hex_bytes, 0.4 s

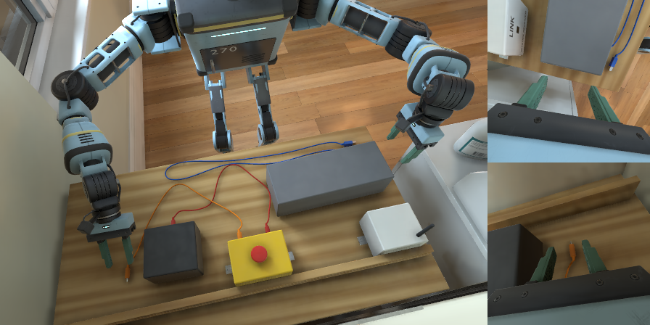R -383 802 184, 12 66 -74, -99 0 -16, 46. L 390 723 463, -15 99 -4, -23 1 97, 72. Base. Camera 869, -5 86 51, 100 6 0

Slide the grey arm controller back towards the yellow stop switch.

74A82190C8008008009497F58028068097F380057B800800800
